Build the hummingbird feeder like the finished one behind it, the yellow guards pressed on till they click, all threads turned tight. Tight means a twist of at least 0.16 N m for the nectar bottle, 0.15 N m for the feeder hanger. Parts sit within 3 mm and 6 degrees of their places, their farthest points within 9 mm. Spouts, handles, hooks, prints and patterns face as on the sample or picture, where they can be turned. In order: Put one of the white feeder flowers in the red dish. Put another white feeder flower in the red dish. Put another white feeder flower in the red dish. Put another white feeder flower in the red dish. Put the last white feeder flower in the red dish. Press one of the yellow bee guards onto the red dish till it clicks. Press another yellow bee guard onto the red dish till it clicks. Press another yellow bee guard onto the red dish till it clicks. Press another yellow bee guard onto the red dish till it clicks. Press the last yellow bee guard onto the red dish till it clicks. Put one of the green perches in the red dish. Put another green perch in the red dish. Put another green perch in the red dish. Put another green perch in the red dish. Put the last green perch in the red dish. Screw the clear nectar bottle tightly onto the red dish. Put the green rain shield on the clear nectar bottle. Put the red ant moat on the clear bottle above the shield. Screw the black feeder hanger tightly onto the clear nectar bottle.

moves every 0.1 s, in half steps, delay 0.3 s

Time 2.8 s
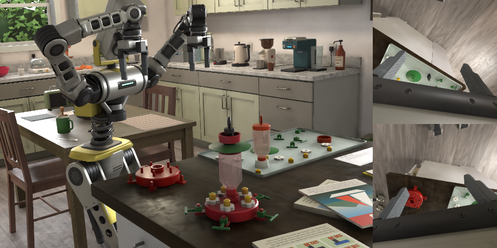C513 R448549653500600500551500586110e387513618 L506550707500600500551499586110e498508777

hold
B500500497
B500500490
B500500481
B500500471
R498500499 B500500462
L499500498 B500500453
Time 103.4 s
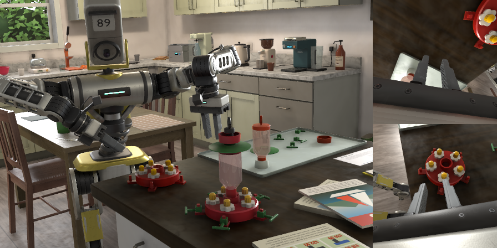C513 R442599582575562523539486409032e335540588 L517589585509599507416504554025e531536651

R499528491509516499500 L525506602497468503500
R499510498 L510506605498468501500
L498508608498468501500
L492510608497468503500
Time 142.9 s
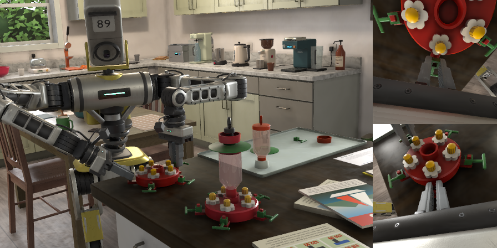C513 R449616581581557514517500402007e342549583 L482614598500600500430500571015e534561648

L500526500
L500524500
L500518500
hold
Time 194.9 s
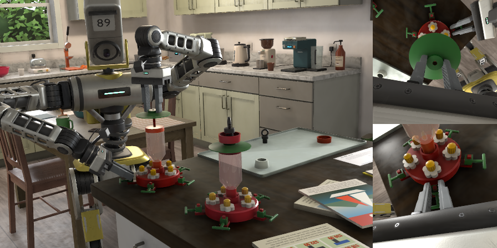C513 R449616580581558512515500401015e339555583 L468566582500600500414500552031e512529637

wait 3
L499508502500498500500
L499516502
L499522502
L500524500e506504502
L500524500
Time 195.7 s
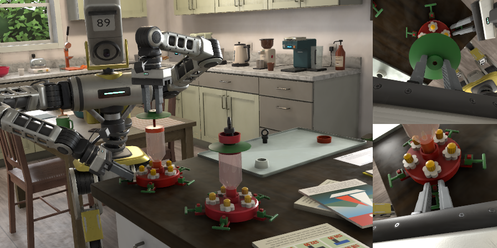C513 R449616580581558512515500401015e339555583 L468568582500600500414500551031e513530637

L500522500
L500522500
L500518500
L500510500
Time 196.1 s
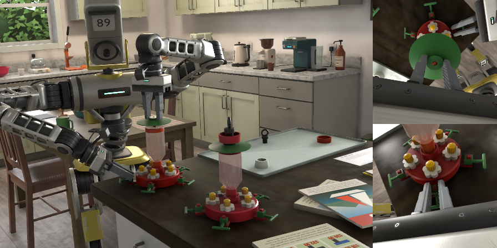C513 R449616580581558512515500401015e339555583 L468573582500600500414500551031e514531637

hold
hold
L500500500499500502511
hold
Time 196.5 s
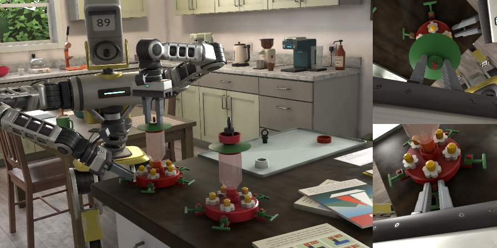C513 R449616580581558512515500401015e339555583 L468576582500600500414500551031e514532637

L500500500500500500500
hold
hold
hold
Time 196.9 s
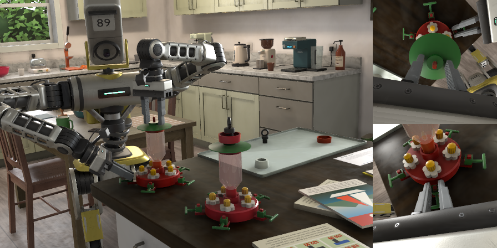C513 R449616580581558512515500401015e339555583 L468576582499600500414499551042e515532637

L500486500
L504472501
L516470509500496500500
L532480520498490499500
L557492534498482499500
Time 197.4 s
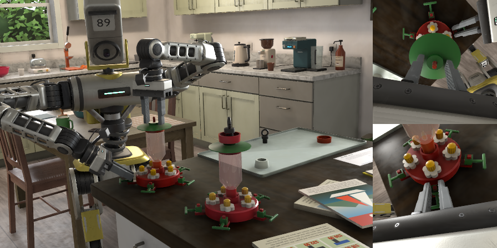C513 R449616580581558512515500401015e339555583 L468574582500600500414500551042e514531637

L578502545498478499521
L589510552496476499500
L590514555496474499500
L590516555496474499500e558516578
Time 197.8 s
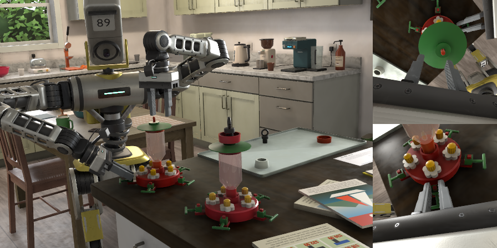C513 R449616580581558512515500401015e339555583 L477570588500600499409501542043e524531646

L591518553498474499500e551518580
L591520553498474499500
L591520553496474499500
L591522553496474499500
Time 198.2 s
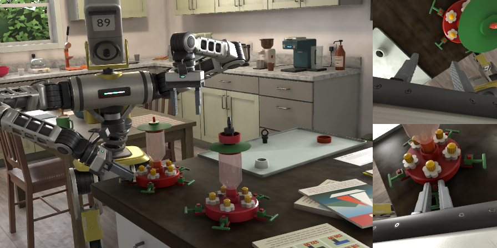C513 R449616580581558512515500401015e339556583 L497573600501600495403502524063e537535663

L589522552499474498500
L589522552499474498500
L590522555496474499500
L590524555496474499500
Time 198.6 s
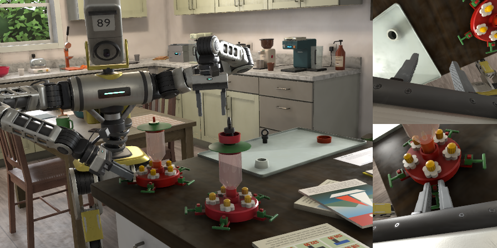C513 R449616580581558512515500401015e339555583 L517578611503600493400503504063e545543681

L591524553496474499500
L589524552499474498500
L589524552499474498500
L591524553496474499500
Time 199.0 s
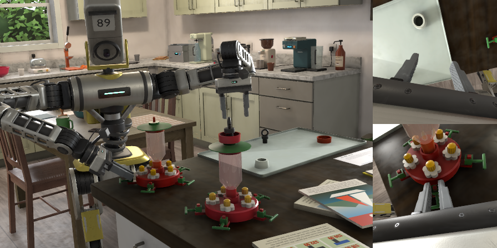C513 R449616580581558512515500401015e339555583 L537583623505599491401503484063e547551698

L591524553496474499500
L591526553496474499500
L589526552497474497500
L589526552497474497500
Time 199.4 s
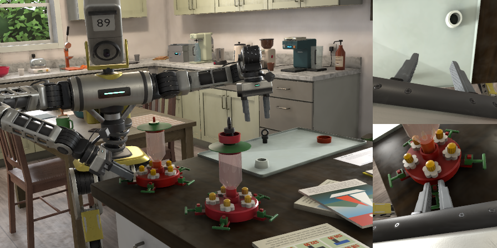C513 R449616580581558512515500401015e339555583 L557588635508599490407503464063e546558710

L591526553496474499500
L591526553496474499500
L589528552497474497500
L589528552497474497500
